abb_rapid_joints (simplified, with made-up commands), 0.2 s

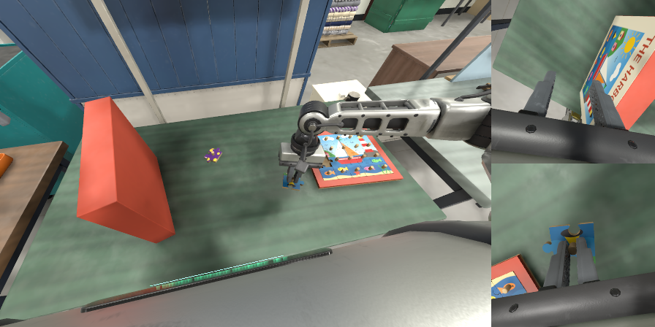R joints 69 56 -94 116 -99 79 -104, 324 -206 91, -19 6 -98, 27 96 0, 10. L joints 111 72 -94 97 -82 106 48, 410 399 347, 0 0 -100, 38 -92 0, 44. Torso joints 483. Base. Head -11 56. Camera 110 -14 543, 55 -11 -83, -19 -98 0
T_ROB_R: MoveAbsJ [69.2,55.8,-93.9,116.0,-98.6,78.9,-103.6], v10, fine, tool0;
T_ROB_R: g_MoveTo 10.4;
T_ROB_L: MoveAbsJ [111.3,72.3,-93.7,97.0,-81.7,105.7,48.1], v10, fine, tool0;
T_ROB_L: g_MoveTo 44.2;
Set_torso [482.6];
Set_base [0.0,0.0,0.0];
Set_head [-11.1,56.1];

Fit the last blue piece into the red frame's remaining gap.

T_ROB_R: MoveAbsJ [70.8,60.1,-92.9,109.9,-95.2,80.7,-119.3], v300, fine, tool0;
T_ROB_R: g_MoveTo 0.2;
Set_head [-10.9,56.1];
